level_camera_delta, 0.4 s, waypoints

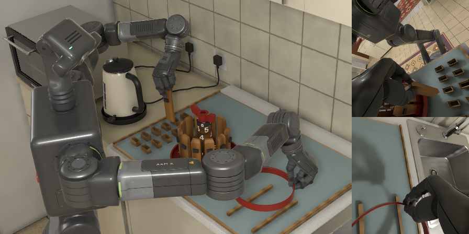R 271 1086 1322, -30 95 2, 95 30 -3, 0, tips 15 40 124, 23 50 125, 6 52 124, -10 43 56, -22 42 51. L -94 971 1692, 14 98 -11, 63 0 78, 0, tips 15 -37 124, 16 -59 125, 7 -44 65, -10 -40 58, -21 -39 53. Base. Camera 1186, -4 53 84, 100 7 0

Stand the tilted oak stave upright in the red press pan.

R499499500500500501500t508540475i495481491m498480486r500500500l501500500 L525469481500463499501t501486495i502513496m500499497r499498498l500498499
